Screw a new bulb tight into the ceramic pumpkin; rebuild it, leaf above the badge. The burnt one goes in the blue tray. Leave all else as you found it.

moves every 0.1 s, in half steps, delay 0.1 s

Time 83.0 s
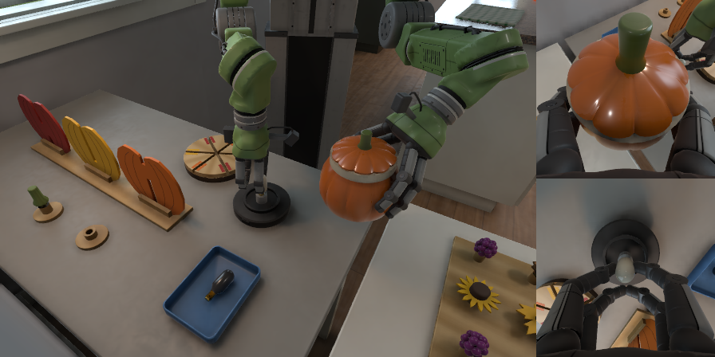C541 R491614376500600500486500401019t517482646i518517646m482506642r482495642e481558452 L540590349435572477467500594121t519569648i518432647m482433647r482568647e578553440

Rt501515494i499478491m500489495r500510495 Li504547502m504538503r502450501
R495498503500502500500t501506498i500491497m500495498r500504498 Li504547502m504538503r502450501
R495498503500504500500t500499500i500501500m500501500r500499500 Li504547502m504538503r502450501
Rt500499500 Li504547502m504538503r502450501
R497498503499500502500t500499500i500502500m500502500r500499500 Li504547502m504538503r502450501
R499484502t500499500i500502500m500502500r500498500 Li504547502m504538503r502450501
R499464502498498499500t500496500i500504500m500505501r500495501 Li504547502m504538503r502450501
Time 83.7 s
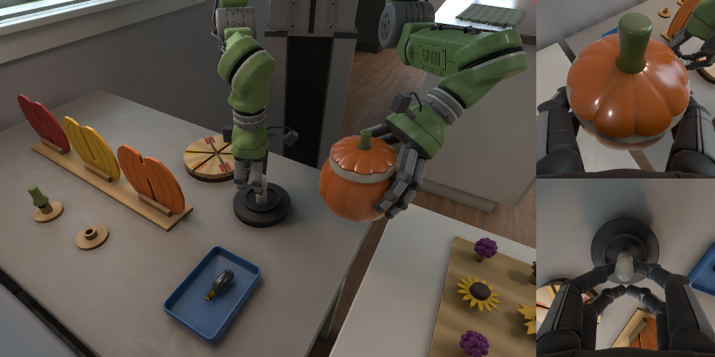C541 R490613376500600500485500401024t517479647i518520646m482508642r482492643e481558452 L539590349435572477467500594121t519569648i518432647m482433647r482568647e578553440

R499442504t501489500i500510500m500516503r500483503 Li504547502m504538503r502450501
R500428506497496501500t501486499i500513500m500521503r500478503 Li504547502m504538503r502450501
R495428522487478507500t501492500i500510500m500519503r500481503 L486492512499500502500i504547502m504538503r502450501
R489434543475456513500r500488501 L462486526499500504500i504547502m504538503r501450501
R484438564469436519500m500506501 L435482545499500504500i504547502m504538503r501450501
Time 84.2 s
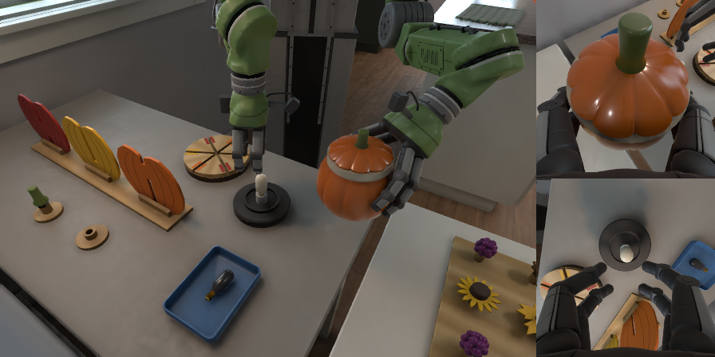C541 R489596379496599489502489401050t518467647i518532646m482530646r482470646e480556459 L536589351434571477467500594121t519569648i518432647m482433647r482568647e577553443

R478438577471424526500 L414482561498500506500i504547502m504538503r501450501
R476440583478416531500 L398488570498500506500i504548502m504538503r501450501
R476444581487414534500 L392494570498500506500i504547502m504538503r501450501
R477452572495420536500 L397504566498500508500t499481504i504547502m504538503r501450501
R479462565497430535500 L407510561498502508500i504547502m504538503r501450501
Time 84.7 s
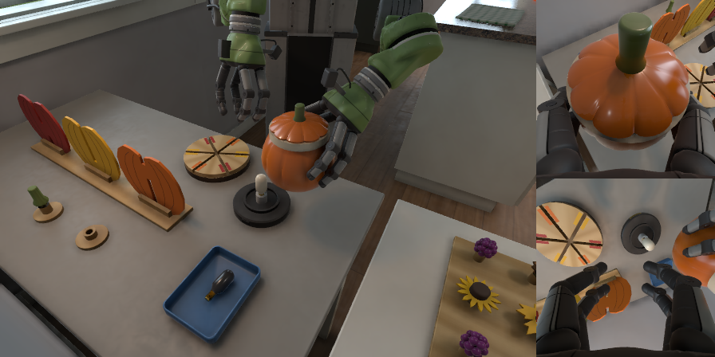C541 R483580399488593465572484432050t518467647i518533646m482532646r482468646e472550489 L509588368431568476466500594121t519569648i518432647m482433647r482568647e578554455

R486472550498446527500 L426510548500502506500i504547502m504538503r501450501
R491482535500464519500 L449508534i504547502m504538503r501450501
R496492520501480511500 L475504519499500504500i505547502m505538503r501450501
L494500506i505547502m505538503r501450501
R501500503 Li505547502m505538503r501450501
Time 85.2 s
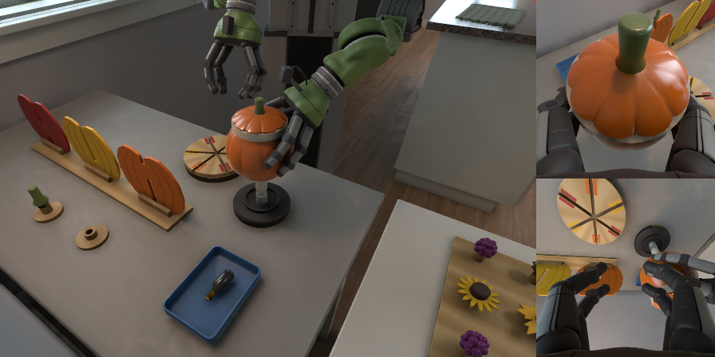C541 R480575407485591461590496457050t518467647i518533646m482532646r482467646e467545500 L497590376429566475467500594122t519570647i518432647m482433647r482568647e580554458

Lt498481504i505547502m505538503r501450501
Li505547502m505538503r502450501
Li505547502m505538503r502450501
L501504503501500498500i505547501m505538502r502450501
L501524503501500496500i505547501m505538502r502450501
L501542503501500496500i505547502m505538503r502450501
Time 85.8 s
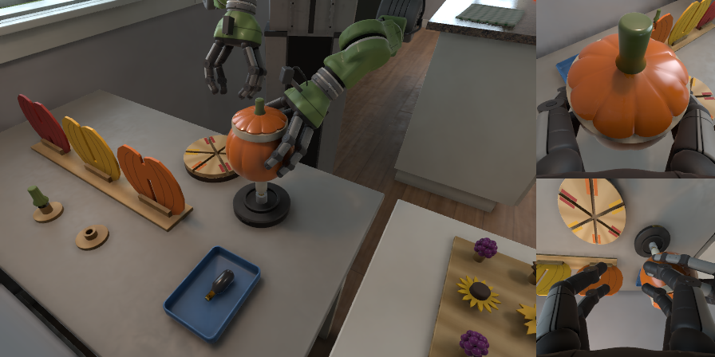C541 R480575407485591461590496457050t518467647i518533646m482532646r482467646e467545500 L497592376430567476467499594122t519569647i518432647m482433647r482568647e580554457

L504556501i505547502m505538503r502450501
L504562501i505547502m505538503r502450501
L502560501500500500500i505547501m505538502r502450501
L501552503i505547501m505538502r502450501
L501534503i505547501m505538502r502450501
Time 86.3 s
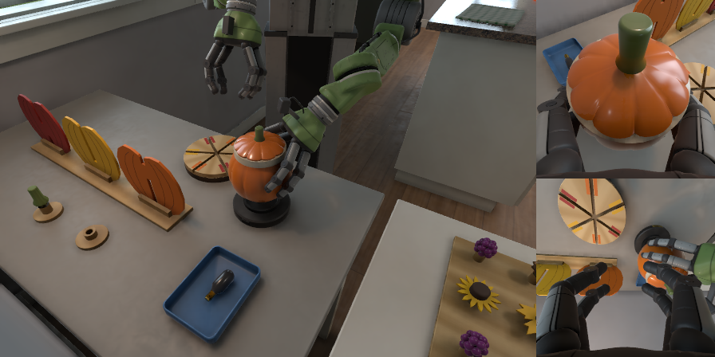C541 R480576407485591461590496457050t518467647i518533646m482532646r482467646e467545500 L497606376430568476467499594122t519570647i518432647m482433647r482568647e579556457

L503522503i505547502m505538503r502450501
L502512501i505547502m505538503r502450501
L503512503i505547501m505538502r502450501
L501510503i505547501m505538502r502450501
L501508503i505547501m505538502r502450501
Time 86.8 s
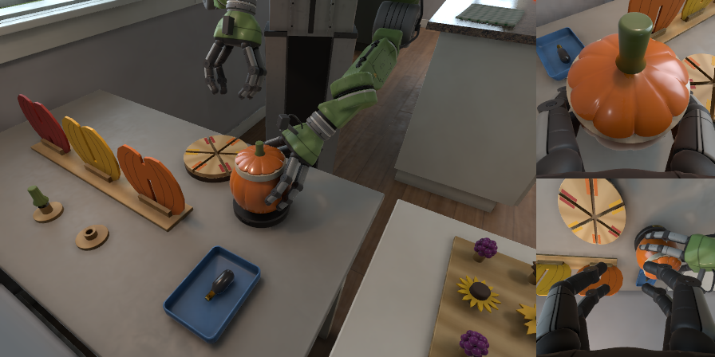C541 R480576407485591461590496457050t518467647i518533646m482532646r482467646e467545500 L497614376431568476467499594122t519569647i518432647m482433647r482568647e579557456

L502502501i505547502m505538503r502450501
Li505547502m505538503r502450501
Li505547501m505538502r502450501
Li505547501m505538502r502450501
Li505547501m505538502r502450501
Li505547501m505538502r502450501
Li505547501m505538502r502450501
L503498503i505547502m505538503r502450501
Li505547502m505538503r502450501
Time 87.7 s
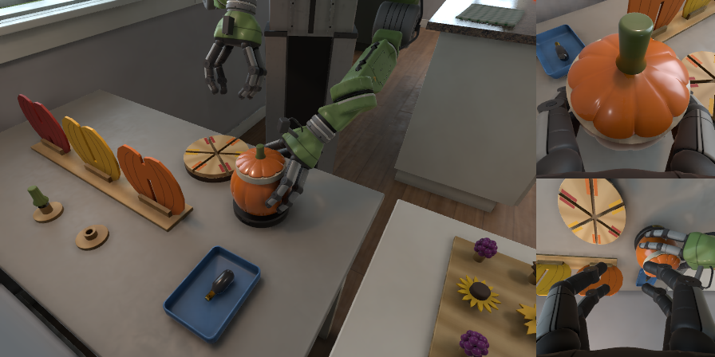C541 R480576407485591461590496457050t518467647i518533646m482532646r482467646e467545500 L497615376430568476467499594122t519570647i518432647m482433647r482568647e579557456

Li505547501m505538502r502450501
L502498501i505547501m505538502r502450501
L500500500t498484504i503540503m503532503r501457503
Lt499493502i502517504m502513503r501482504
L500500500498502499500t500501500i500499500m500499500r500500501
Lt500501500i500499500r500501500
